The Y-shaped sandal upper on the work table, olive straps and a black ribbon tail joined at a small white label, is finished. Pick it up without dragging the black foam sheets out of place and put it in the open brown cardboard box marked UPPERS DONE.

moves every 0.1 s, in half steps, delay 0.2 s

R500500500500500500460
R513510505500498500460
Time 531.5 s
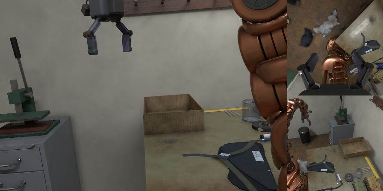C512 R479502400500600500569500572096e524445364

R532524516500498500460
R551540530500496500460
R566550539500494500460
R576558541500494500460
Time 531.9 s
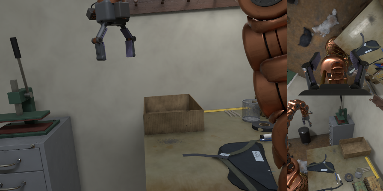C512 R485507404500600500568500573076e528445365

R579558542500494500467
R579558542502494500500
R579560542502494500500
R577558543502494500500
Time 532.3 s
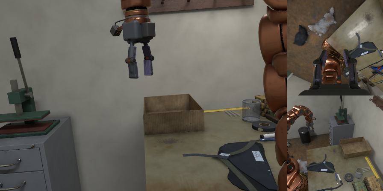C512 R501520412500600499565500576040e540448370

R577560543500494498500
R577562543500494500500
R576566541500494500500
R574566541502494500500
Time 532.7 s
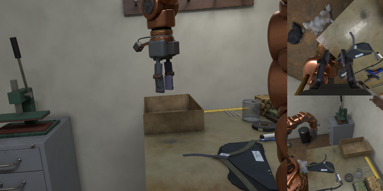C512 R517533421500600499561501579034e552453377

R572568540502494498500
R570574538502494498500
R565578537502494500500
R560582534500494500500
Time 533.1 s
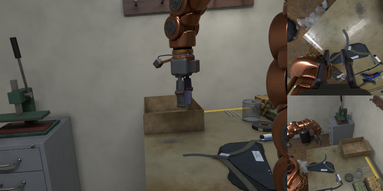C512 R532548430500600500558500582034e561460385

R556586531502494500500
R551590528502494500500
R542594524502494500500
R532594518
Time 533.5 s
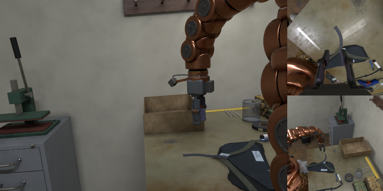C512 R544566436500600499554501584034e568469394

R523586511502498500500
R514568507
R507554505
R503534503502500500500
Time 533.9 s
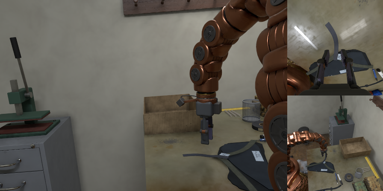C512 R549584439500600499552501586034e570479402

hold
R500502498
hold
hold
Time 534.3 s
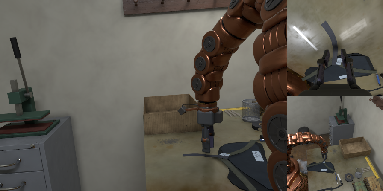C512 R550588439500600500552500586034e569481404

hold
R500504502
R500510502500502500500
R500512502
R500512500500504500500
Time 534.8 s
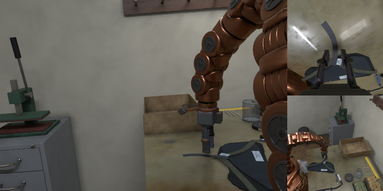C512 R550589439500600500552500585034e569482404

R500512502
R500512502
R502512502500502500500
R502512500
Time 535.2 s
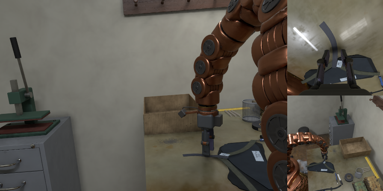C512 R550592440500600500554500584034e569483406

R500512500
R500512498
R500512500
R502512500
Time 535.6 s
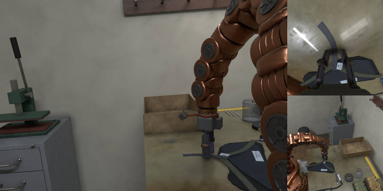C512 R550594440500600500554500584034e568485407

R500500500
hold
hold
hold
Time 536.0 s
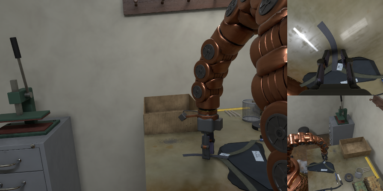C512 R550595440500600500554500584034e568485407

hold
hold
R500502502
R500506500500500500466
R500506500
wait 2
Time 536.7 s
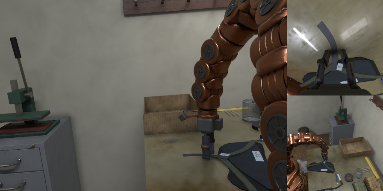C512 R550595440500600500554500584034e568485407

R500506500
hold
hold
hold
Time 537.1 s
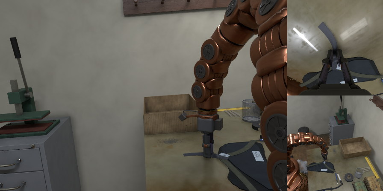C512 R550595440500600500554500584004e568485407

hold
hold
R500500500
R500484498
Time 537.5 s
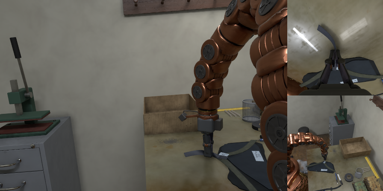C512 R550595440500600500554500584001e568485407

R500460500
R500430500
R498410500
R498398500
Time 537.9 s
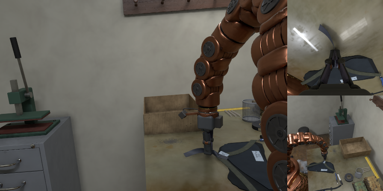C512 R550589440500600500554500584001e570480403

R498400500
R500412500
R498430500
R498458502
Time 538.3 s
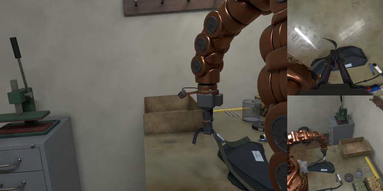C512 R550569440500600501554500584001e572470395

hold
hold
hold
hold
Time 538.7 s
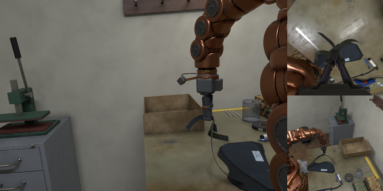C512 R550562440500600500554500584001e572468393

hold
hold
hold
hold
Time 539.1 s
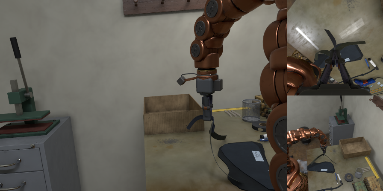C512 R550562440500600500554500584001e572468393

R500498500
R500486500
R500474500
R500464500502500500500
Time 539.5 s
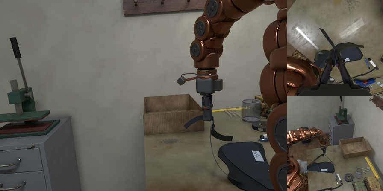C512 R550561440500600500554500584001e572467393

R500460500
R500458500504500499500
R500458502506502501500
R500458502509502502500
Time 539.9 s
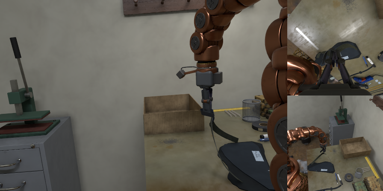C512 R550554440500600501554499584001e572464390

R499460504511502502500
R498462509513502501500
R496462517515502501500
R496456528517502503500
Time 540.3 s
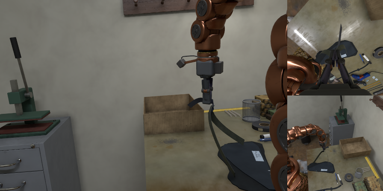C512 R550545440499600508555494583001e572460384

R493450536519504504500
R490440549519504504500
R486434560521504504500
R485430575523504503500
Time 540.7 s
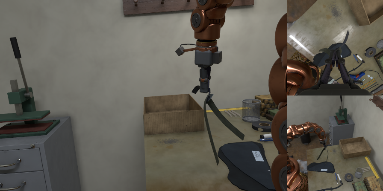C512 R549535447497598520557485580001e571456381

R485430583524504505500
R481438594526504505500
R483444600528504504500
R481452602528504504500
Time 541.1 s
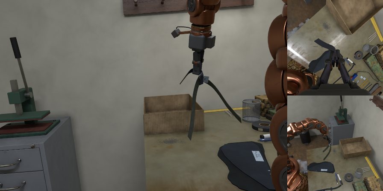C512 R545520462495594535560475576001e567454386

R481464602528504506500
R479478605528504506500
R479492605528504506500
R482500606528504506500
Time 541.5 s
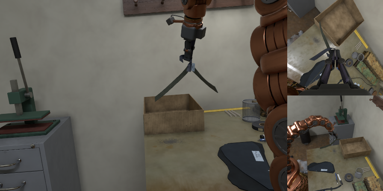C512 R541511483492586550563465569001e561457396

R483500602528502506500
R481502604528502506500
R481498602526504507500
R481502602524504507500
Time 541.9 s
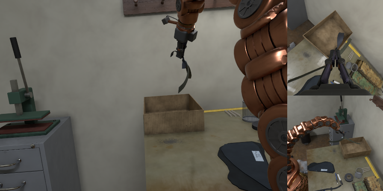C512 R537510505490576564566457561001e555465407

R483500602524504505500
R484502596522502506500
R486502589519502504500e469564564
R491502580517504504500e478558558
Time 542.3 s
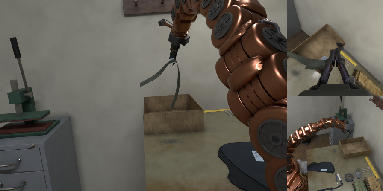C512 R533510526488566575569452554001e546478422

R491504572515504503500e489552554
R492504557513502503500e495548542
R495512544511500504500e495548534
R497514531509500502500e498534519
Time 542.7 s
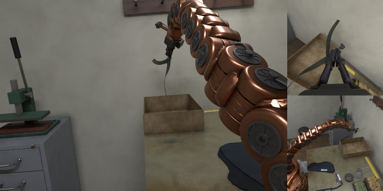C512 R530510541488558581571449548001e542491434

R501524522e502518510
R501528512504500501500e503502497
R501534504
R500538500
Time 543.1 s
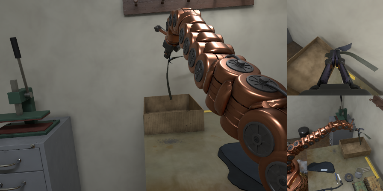C512 R529514547487554583572448546001e542496437

R500540498
R502540500
R502536500496500499500
R500534498494500499500
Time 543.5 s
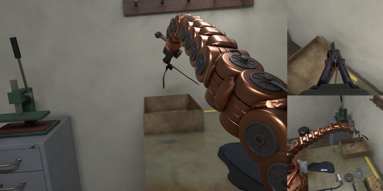C512 R529522548486553584572448545001e543495435

R500536500494500499500
R500536498491502498500
R500538500489502498500
R500542498487500499500
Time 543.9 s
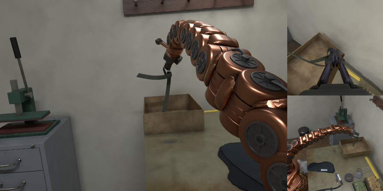C512 R529529547487557581572449547001e543498437

R502550500485500497500
R500558500485500497500
R500572500485500497500
R502588500485500499500
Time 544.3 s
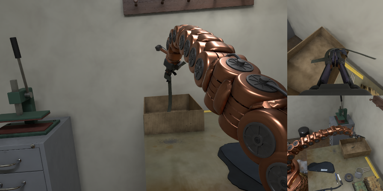C512 R529538547488564576571452552001e541504440

R500602500485500499500
R500606498487500497500
R500606498487500497500
R500600498487500499500
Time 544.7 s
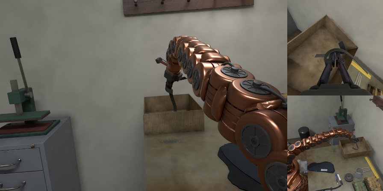C512 R529557547489572568571457556001e541514445

R502594500487500499500
R500574500489500498500
R500558500492500500500
R500540498
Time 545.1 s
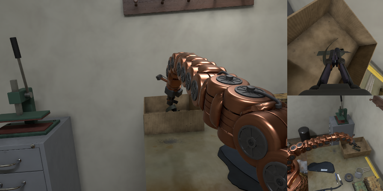C512 R529578547490578562570461560001e540526449

R502526498498500498500
R500512498498500498500
hold
hold
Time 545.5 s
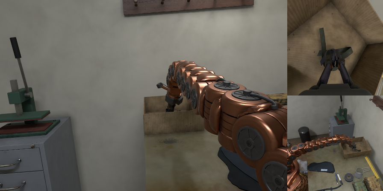C512 R529585547491580559570463561001e540531450

hold
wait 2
R500500500500500500539
hold
hold
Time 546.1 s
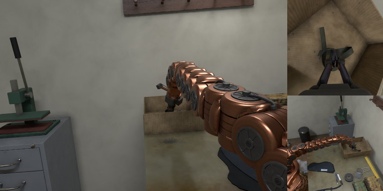C512 R529586547491580559570463561001e540531450

hold
hold
hold
hold
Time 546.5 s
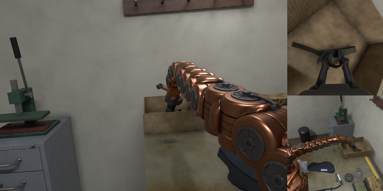C512 R529586547491581559570463561027e540531450

hold
R501488496500500500520
R503466487
R505438474
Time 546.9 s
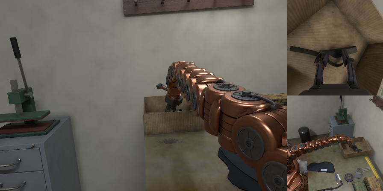C512 R529585547491581559570463561041e540530450

R505416464
R507408456
R508404451
R509406447
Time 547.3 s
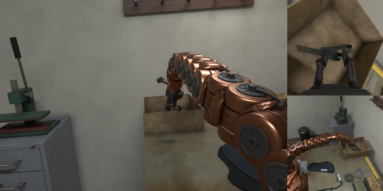C512 R530572541491580559570463561044e541512443

R511410445
R509420449
R509434455
R508454472
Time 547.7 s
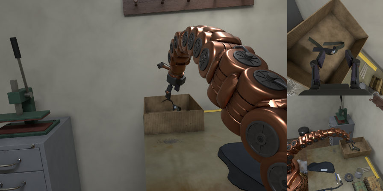C512 R532553530491580560570462561060e546493432

R505480487
R502498498
hold
hold
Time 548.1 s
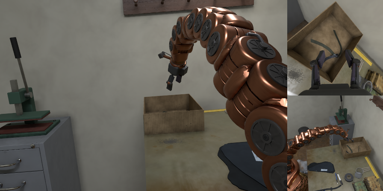C512 R533546525491580559570463561060e547487429

hold
hold
hold
hold
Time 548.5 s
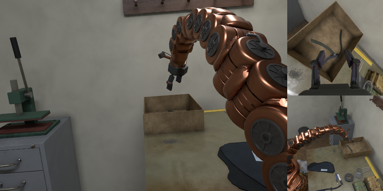C512 R533546525491581559570463561060e547487429

hold
hold
hold
hold
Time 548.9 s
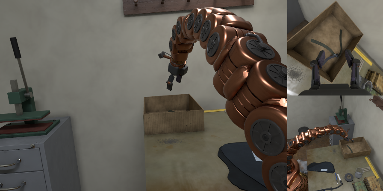C512 R533546525491581559570463561060e547487429

hold
hold
hold
hold
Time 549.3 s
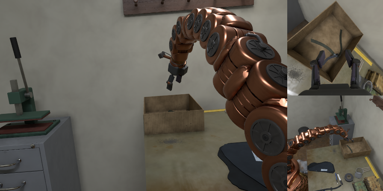C512 R533546525491581559570463561060e547487429

done
